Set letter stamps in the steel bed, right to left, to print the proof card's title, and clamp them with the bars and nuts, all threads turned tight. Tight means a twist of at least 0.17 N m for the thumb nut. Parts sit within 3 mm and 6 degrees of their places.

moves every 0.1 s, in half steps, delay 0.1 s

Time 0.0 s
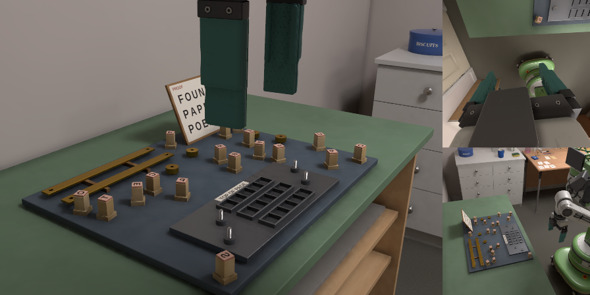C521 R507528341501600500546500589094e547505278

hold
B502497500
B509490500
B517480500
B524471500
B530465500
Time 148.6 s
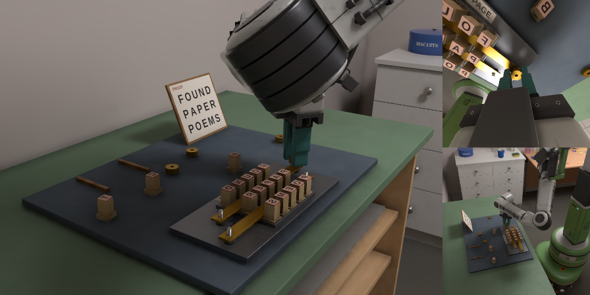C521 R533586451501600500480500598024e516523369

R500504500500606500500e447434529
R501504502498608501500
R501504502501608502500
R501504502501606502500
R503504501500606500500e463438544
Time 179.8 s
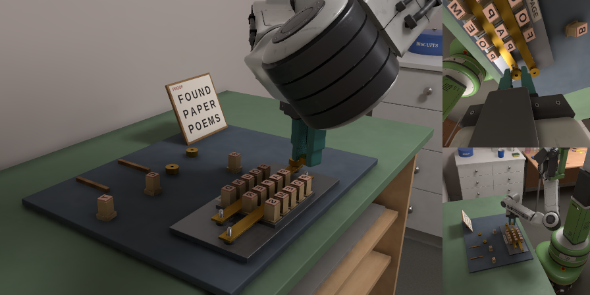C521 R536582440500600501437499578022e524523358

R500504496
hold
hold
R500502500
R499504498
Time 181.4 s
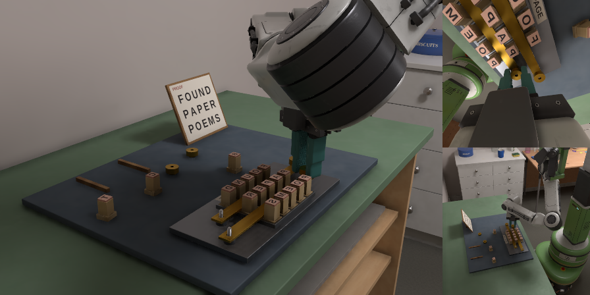C521 R536587439501600500451500587022e525523356

R502504499501614502500e429424533
R502504499501616502500
R502504499500616500500
R502504499500614500500
R502504499500614500500e447428560
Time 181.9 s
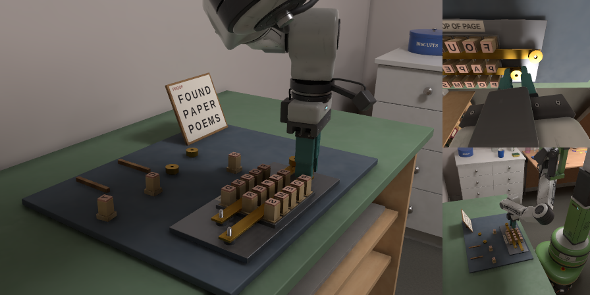C521 R536587439501600500550500587022e507503365

R502502499500616500500
R502502499500616500500
R502502499501616502500e464434572
R502502499501614502500
R502502499500614500500
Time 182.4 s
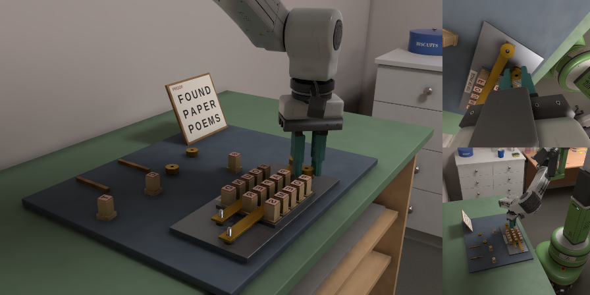C521 R536587439500600500600500500022e496484381

R502502499500614500500e488466553
R502502499501614502500e497490523
R504502498501614502500e501504506
R504502498501614502500e500502504
R504502498500614500500e499500503
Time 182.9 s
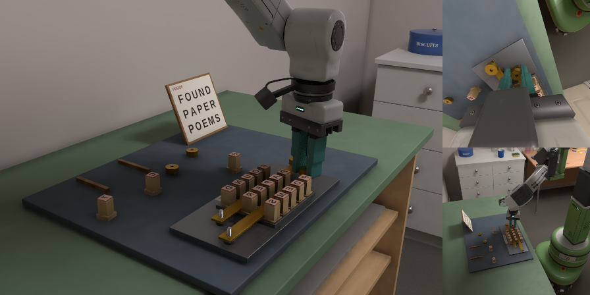C521 R536587439499600500551500414022e492476392

R504502498500616500500e500502500
R504502498500614500500e499500503
R504502498500614500500e497492512
R504502498500614500500e497492512
R504502498500614500500e496492511
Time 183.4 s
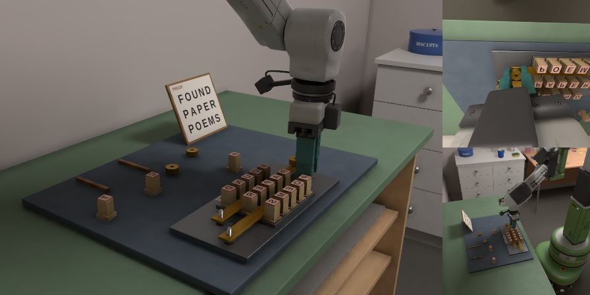C521 R536587439499600500451500413022e492474394

R504502498500606500500e498500501
R504502498500568500500
R504502498500526500500e500506496
R504502498500506500500
hold
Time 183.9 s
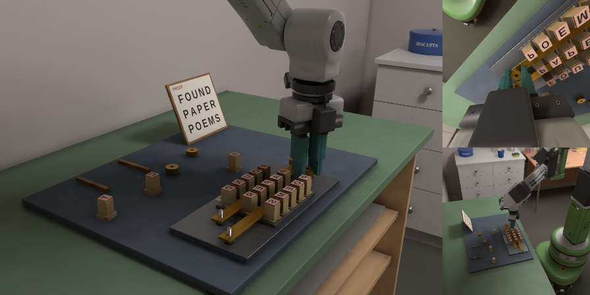C521 R536587439500600500410500457022e492473395

R504502498500500500510
hold
hold
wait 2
R500500500
R500498500500492500500
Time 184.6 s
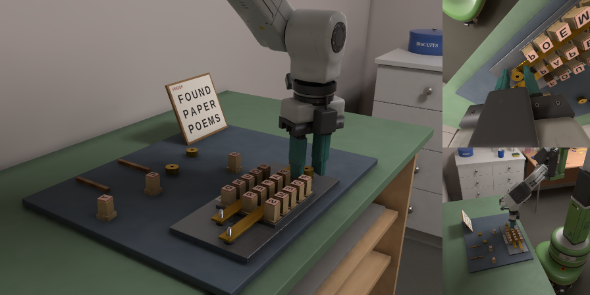C521 R537587439500600500409500458032e492474394

R498498501500456500500
R498500501500416500500
R500500500500398500500
R501500502500394500500
R500500500500394500500
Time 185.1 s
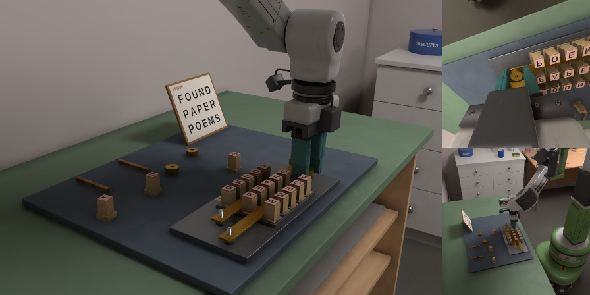C521 R536587439499600500441500419032e494482384

R500500500500394500500
R500500500500394500500
R500500500500394500500
R500500500500394500500
R500500500500394500500
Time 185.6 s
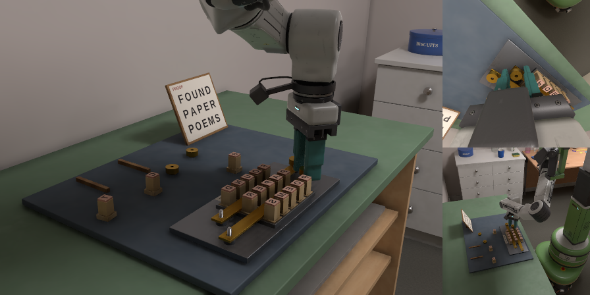C521 R536587439500600500535500406032e505499367

R500500500500392500500e561576460
R500500500500392500500
R501500502500394500500
R500498500500394500500
R500500500500394500500
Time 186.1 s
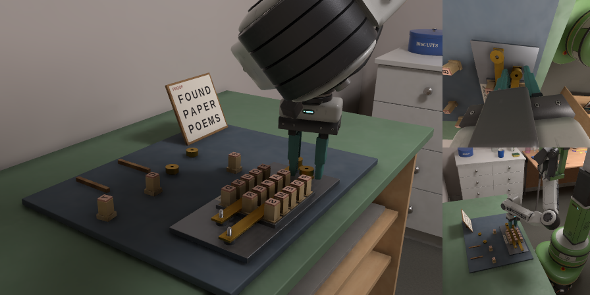C521 R536587439500600500597500477032e521518358

R502500499500394500500
R500500500500394500500e581568500
R500500500499394498500
R501500502499394498500e563548510
R501500502500394500500e531524506
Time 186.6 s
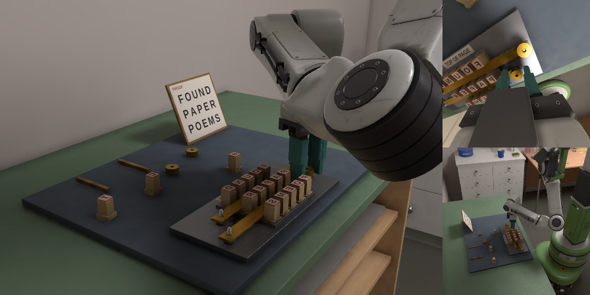C521 R536587439501600500573499568032e541536356

R500498500500394500500e510508502
R499500498500394500500e503502501
R500498500500394500500e503500501
R500500500500394500500e504500500
R500500500502394499500e504502500
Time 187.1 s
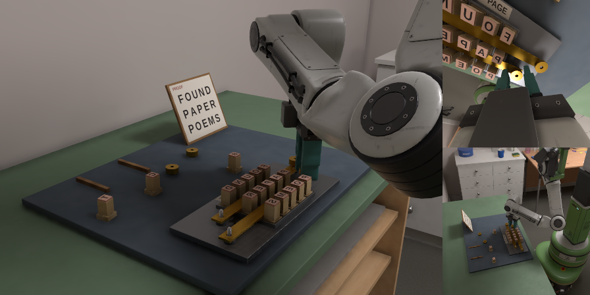C521 R536587439500600500484500599032e546539356

R500500500502392499500e513510501
R502498499501392497500e524516505
R501498502499400498500
R500500500500438500500
R500500500500476500500
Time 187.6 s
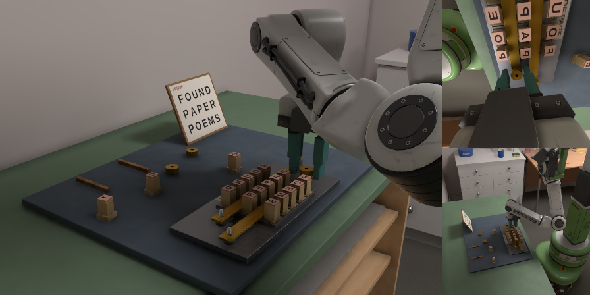C521 R536587439501600500410500543032e551543358

hold
hold
hold
hold
R501500502501502502468
hold
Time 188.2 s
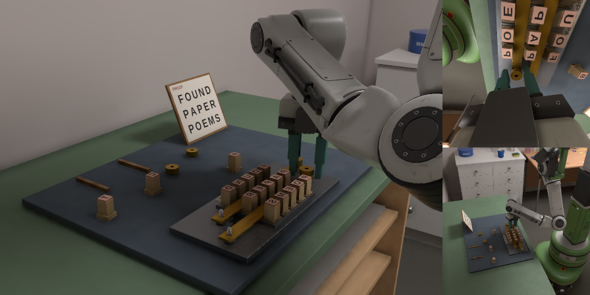C521 R536587439501600501406500533032e554545358

R500500500500500500500
hold
hold
hold
R500500500500524500500
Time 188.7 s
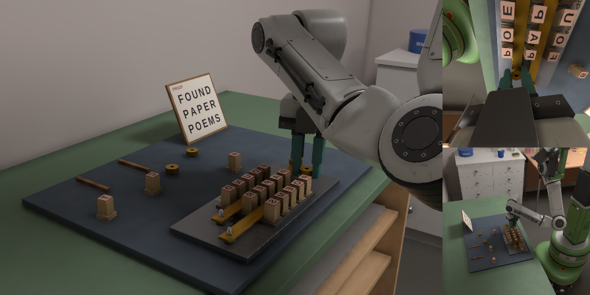C521 R537587439500600501406500534022e554545358

R500500500500564500500
R500500500500596500500
R500500500500606500500e414436487
R500500500498606501500
R500500500499606503500
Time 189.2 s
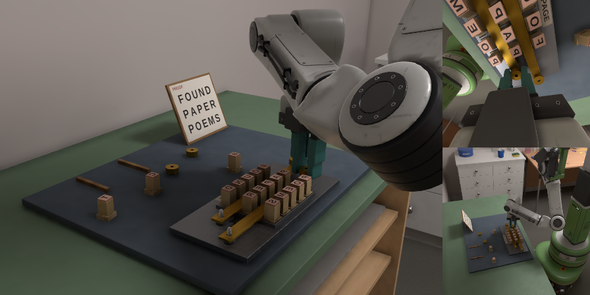C521 R537587439501600501441500581022e540535355

R502498499501608502500
R502498499500608500500
R502498499500606500500
R502498499500606500500
R502498499501606502500e434428533
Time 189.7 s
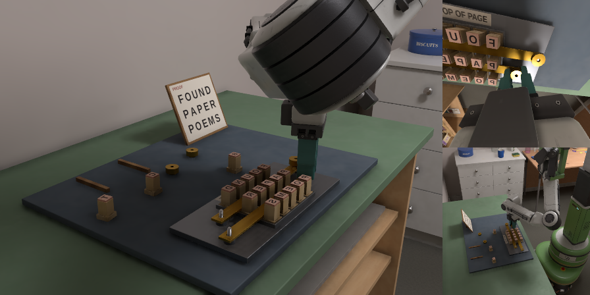C521 R536587439501600500535500594022e520518358

R502498499501606502500
R502498499500608500500
R502498499498608501500
R502498499500606500500
R502498499500606500500e455432558
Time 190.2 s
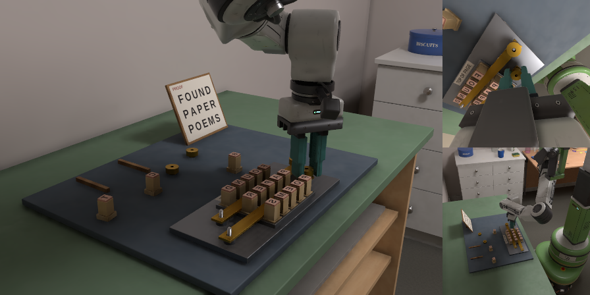C521 R536587439500600499597500523022e504499368

R502498499501606502500
R502498499501606502500
R502498499501606502500
R502498499500606500500
R502498499500608500500e484454559
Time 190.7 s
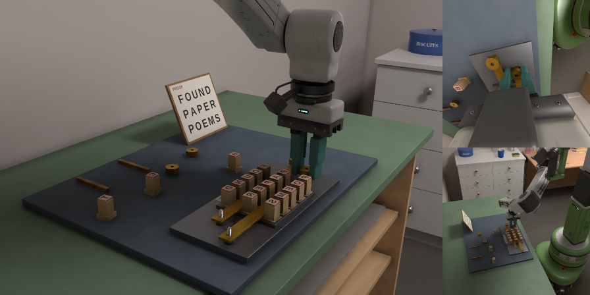C521 R536587439500600500573500432022e494482384

R502498499501608502500e494478531
R502498499501606502500e499496509
R502498499501606502500e501502497
R502498499500606500500e502504495
R502498499500606500500e500500496
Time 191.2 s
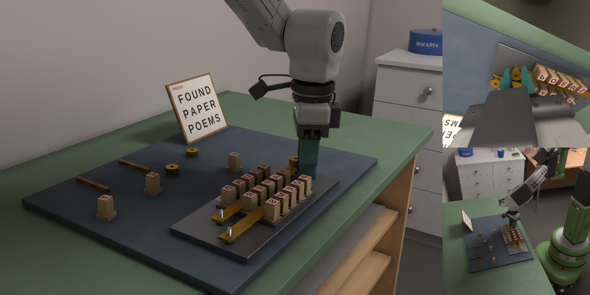C521 R536587439499600500484500401022e492476392

R502498499500606500500e499498498
R504498498501608502500e501502497
R502498499501584502500e501500502
R502498499500542500500
hold
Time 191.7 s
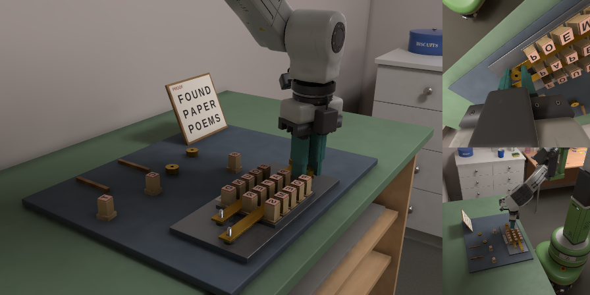C521 R536587439499600501412500453022e492476392

hold
R502498499500498500510
hold
hold
hold
R500498500500500500500
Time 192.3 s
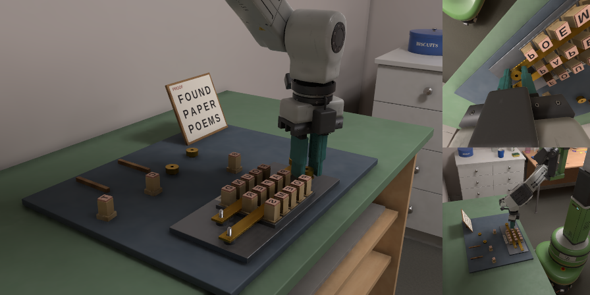C521 R536587439499600501410500457028e492475392

R500500500
R500500500500492500500
R500500500500456500500
R500500500500418500500
R500500500500398500500
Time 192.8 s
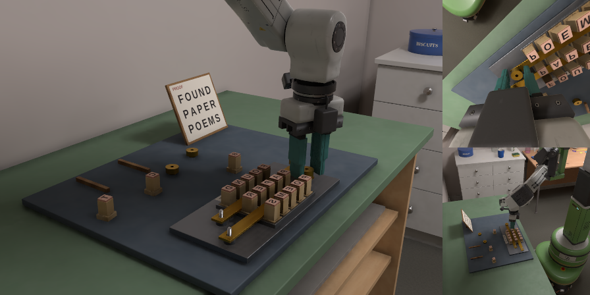C521 R536587439499600501416500446032e493477390

R500500500500394500500
R500500500500392500500
R500500500500392500500
R500500500500394500500
R500500500500394500500e551572446
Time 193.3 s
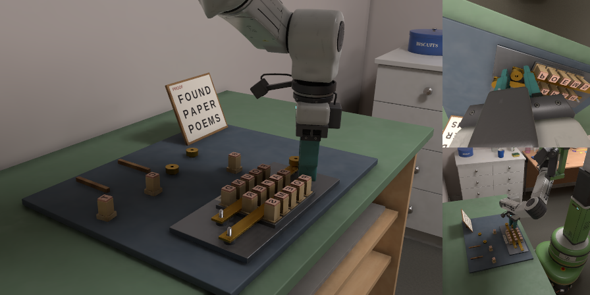C521 R536587439499600500497500400032e501494372

R500500500500394500500
R500500500500394500500
R500500500500394500500
R500498500500394500500
R500498500500394500500
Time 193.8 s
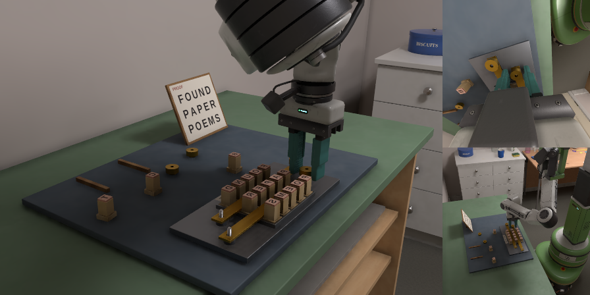C521 R536587439500600499581500442032e515513360

R500500500500394500500
R500500500500394500500e578572488
R500500500500394500500
R500500500500394500500
R500500500500394500500
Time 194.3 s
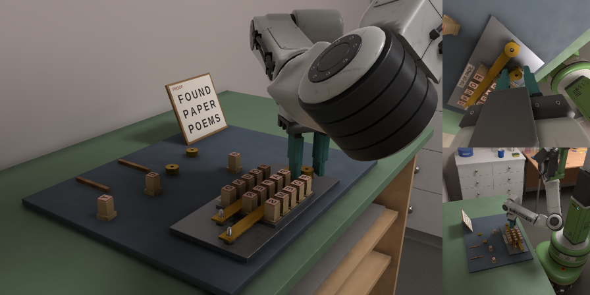C521 R536587439500600500594500535032e535531355

R503500501500394500500e551540508
R501500502499394498500e525520507
R500500500499394498500e510506502
R500500500500394500500e506502499
R500500500500394500500e504502498
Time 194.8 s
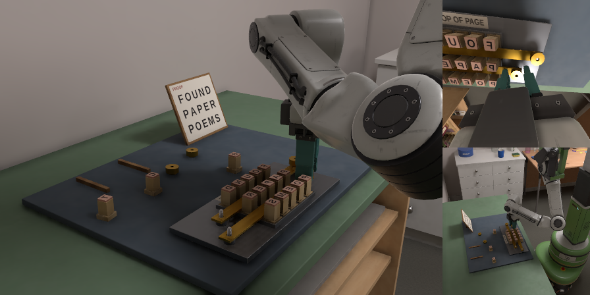C521 R536587439501600500523500597032e547540357

R501500502502392499500e504502498
R500498500502392499500e504502498
R502498499500394500500e504502498
R500500500500394500500e504502500
R500500500500400500500e524516505
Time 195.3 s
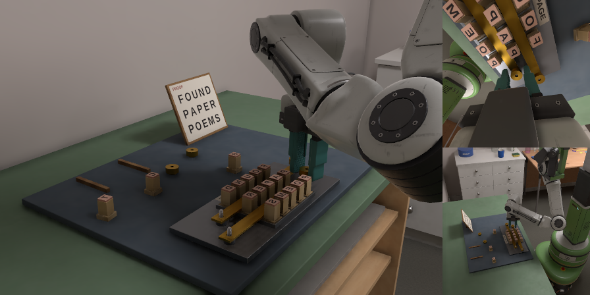C521 R536587439500600500432500573032e548541357

R500500500500436500500
hold
R500500500500496500500
hold
R500500500500500500468
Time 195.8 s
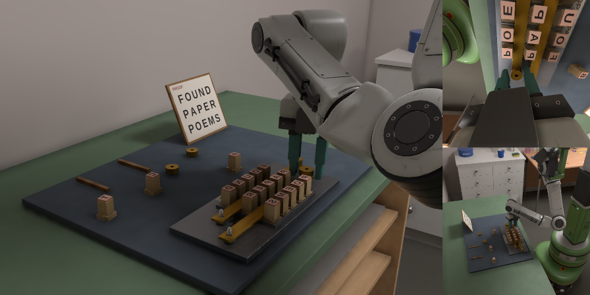C521 R536587439500600500406500533032e552543358

hold
hold
hold
hold
hold
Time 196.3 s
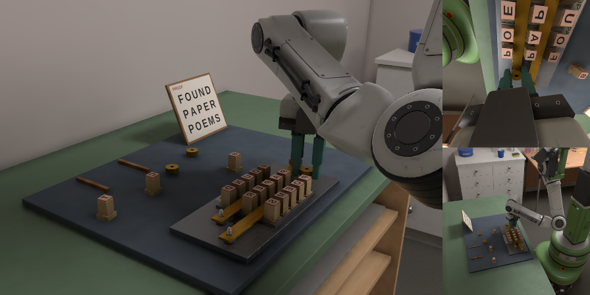C521 R537587439500600501406500533023e552544358

R500498500500508500500
R500498500500544500500
R500498500500584500500
R500498500500604500500
R500498500500606500500
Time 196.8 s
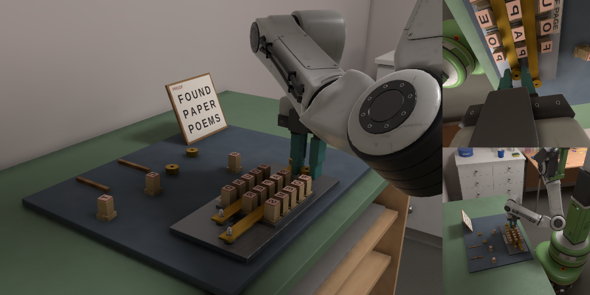C521 R536587439500600501427500568022e545539356

R502498499500606500500
R502498499500608500500e418428507
R502498499501608502500
R502498499501606502500
R502498499498606501500
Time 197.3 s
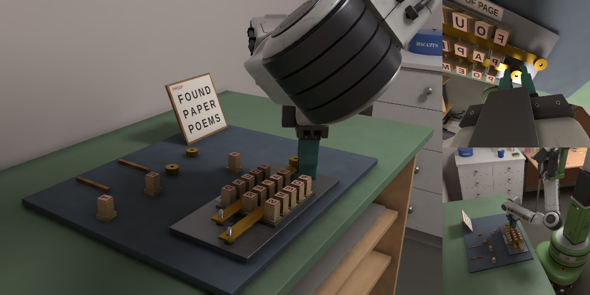C521 R536587439501600500516500599022e524521356

R502498499498606501500
R502498499500608500500e436428538
R502498499500608500500
R502498499501606502500
R502498499501606502500
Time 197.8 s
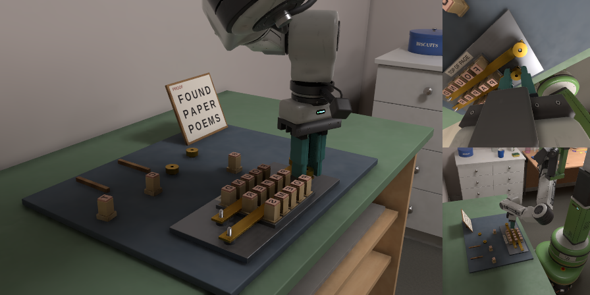C521 R536587439501600499591500541022e507503365

R502498499500606500500e454430559
R502498499500606500500
R502498499501606502500
R502498499501606502500
R502498499499608503500
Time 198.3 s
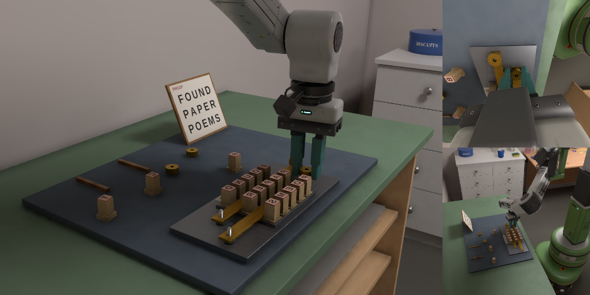C521 R536587439500600500585500448022e496486380

R502498499498608501500e483458555
R502498499500606500500e494480527
R502498499500606500500e497490514
R502498499500606500500e497492503
R502498499500606500500e500498500
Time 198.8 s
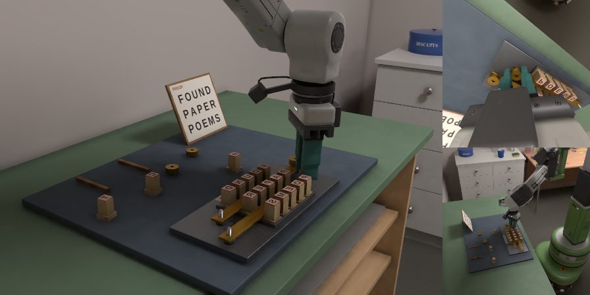C521 R536588439499600500504500400022e492476392

R502498499501606502500e501502497
R502498499501608502500e501502497
R502498499500608500500e500500496
R502498499500600500500e498496496
R502498499500562500500
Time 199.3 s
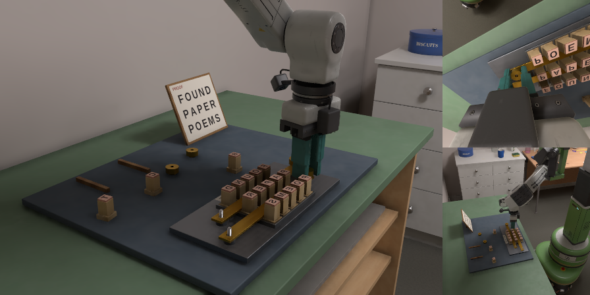C521 R536588439499600500419500441022e492476392

R502498499500524500500e499498498
hold
hold
R502498499500498500510
hold
hold
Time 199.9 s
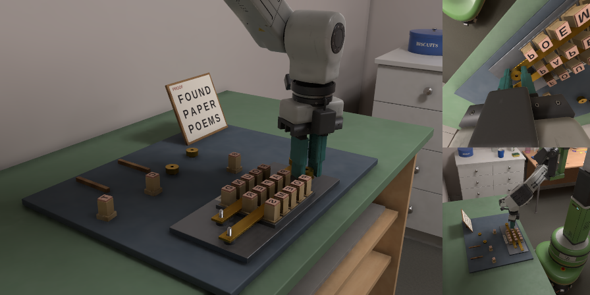C521 R536588439499600500409500458022e492476392

hold
hold
hold
R500500500500492500500
R500500500500456500500
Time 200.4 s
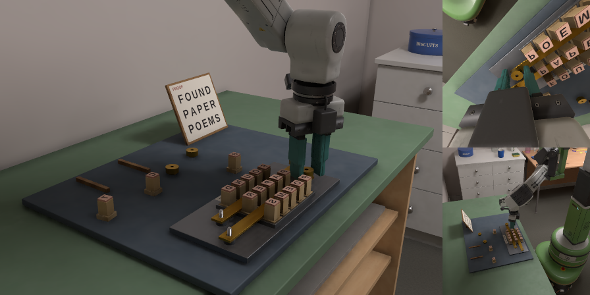C521 R536587439499600500410500457032e492476392

R500500500500418500500
R500498500500398500500
R500500500500394500500
R500500500500392500500
R500500500500392500500
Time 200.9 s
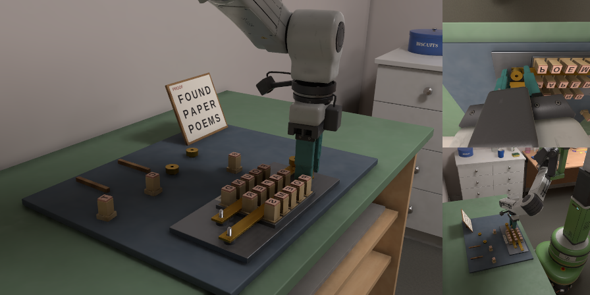C521 R536587439499600500467500405032e497488378

R500500500500394500500
R500500500500394500500
R500500500500394500500
R500500500500394500500e561574459
R500500500500394500500
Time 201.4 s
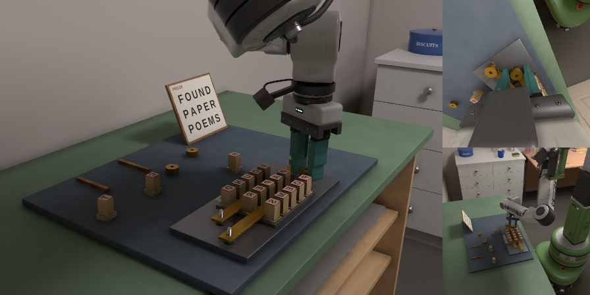C521 R536587439500600500561500421032e509505364

R500500500500394500500
R500498500500394500500
R500500500500394500500
R501500502500394500500
R503500501500394500500e577570497
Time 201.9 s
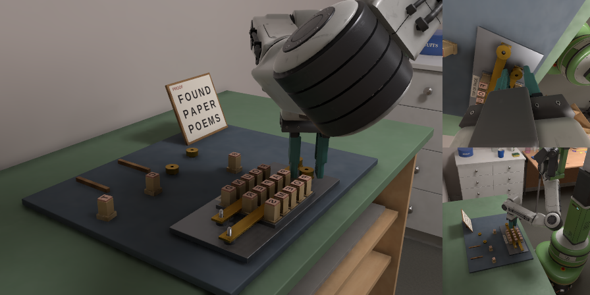C521 R536587439500600500600500506032e527524356

R500500500500394500500
R500500500500394500500
R500500500499394498500e556542509
R500498500499394498500e527518506
R500500500500394500500e507504501
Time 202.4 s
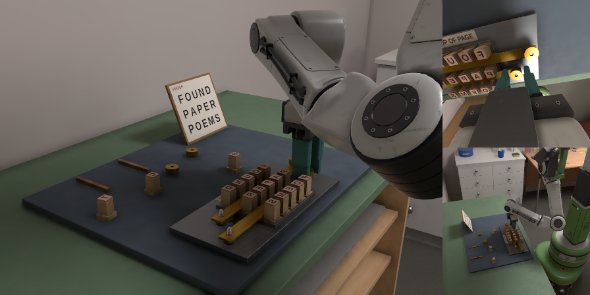C521 R536587439501600500550500587032e546540357

R500500500500394500500e502502499
R500500500500394500500e504502500
R500498500500400500500e500498500
R503500501502436499500e497496497
R500500500
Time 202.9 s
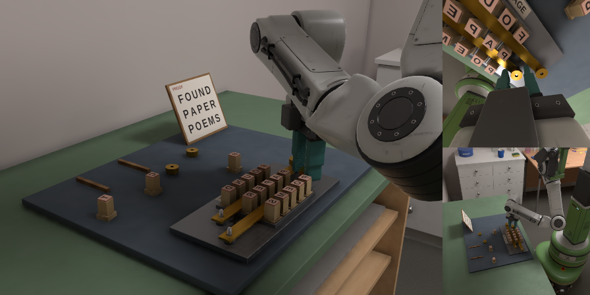C521 R536587439500600500461500592032e548541357

R500498500500496500500
hold
hold
R500500500500502500468
hold
hold
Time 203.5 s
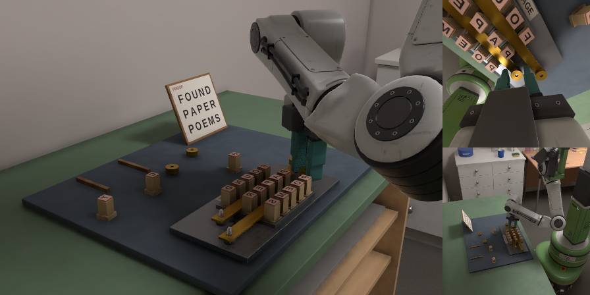C521 R536587439500600500457500590032e547540357

hold
hold
hold
hold
hold
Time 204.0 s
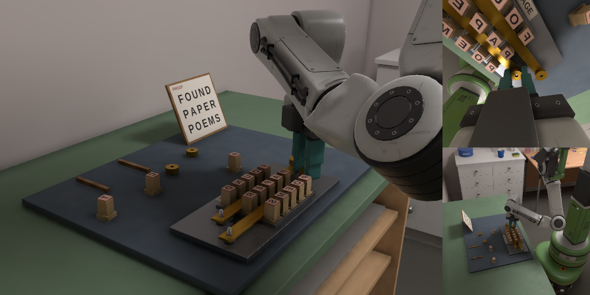C521 R536587439500600500457500591022e547540357

R500500500500506500500
R500500500500542500500
R502500499500582500500
R502500499500600500500
R502500499500604500500
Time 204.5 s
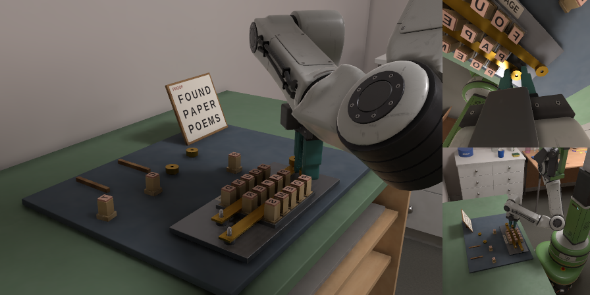C521 R536587439501600500486500599022e540535355

R502500499500604500500
R502500499498604501500
R502500499498606501500
R502500499500606500500
R502500499501604502500
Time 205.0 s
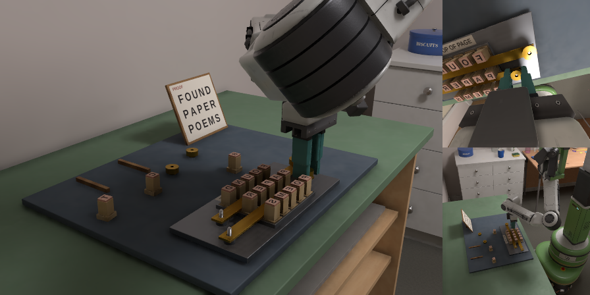C521 R536587439501600500573500568022e520518358

R502500499501604502500
R502500499500604500500
R502500499498604501500
R502500499499604503500
R502500499500604500500
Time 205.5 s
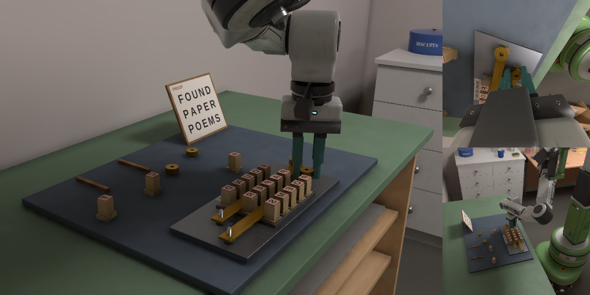C521 R536587439500600499598500480022e505501367

R502498499500604500500
R502498499500604500500
R502498499501604502500e468434573
R502498499501604502500
R502498499500604500500e480444570
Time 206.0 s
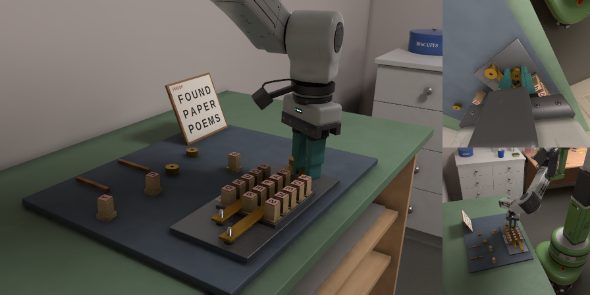C521 R536588439500600500539500408022e495483383

R502498499500604500500e491470539
R502498499500604500500e498492512
R502498499501606502500e501502497
R502498499501606502500e501502497
R500498500500600500500e501498502
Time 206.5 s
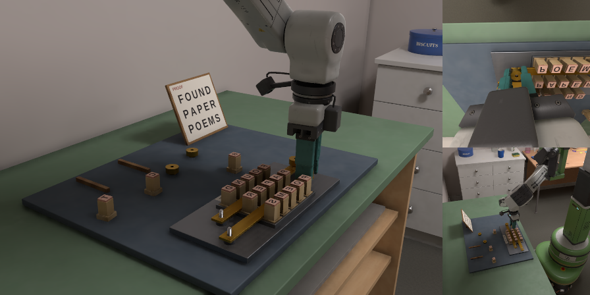C521 R536588439499600500449500414023e492476392

R499498503500564500500
R501498502502526499500
hold
hold
R502500499500500500510
